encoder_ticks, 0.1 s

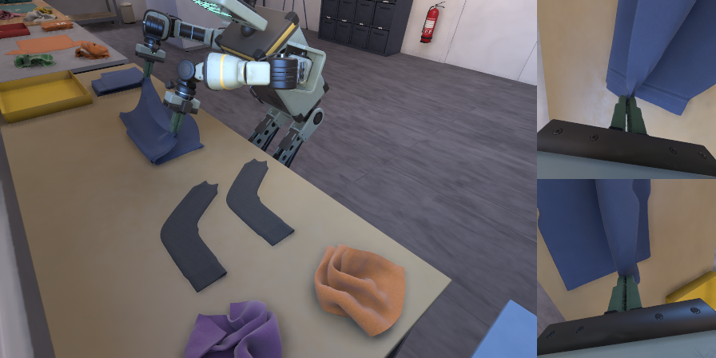R joints 142 47 -88 111 85 -89 154, 556 -215 156, 40 0 -92, 92 -1 40, 3. L joints 145 40 -105 100 -100 71 -28, 633 207 100, 47 1 -88, -88 0 -47, 5. Torso joints 279. Base. Camera 973 1168 626, -49 -62 -61, -78 62 0
3663,2587,1050,3311,3016,1031,3800,3,3698,2508,849,3184,911,2861,1731,5,279,0,0,2048

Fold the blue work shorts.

3651,2609,1047,3370,2991,1038,3836,0,3695,2528,843,3230,872,2851,1771,4,279,0,0,2048
